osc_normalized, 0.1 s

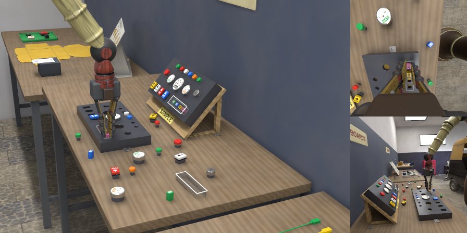R 539 -205 922, 0 0 -100, -94 34 -1, 12. Camera -248 -1361 1545, 64 67 -38, 73 -68 2

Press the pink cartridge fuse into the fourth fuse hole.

[-0.001, 0.000, -0.006, 0.000, 0.000, 0.000, 0.60]
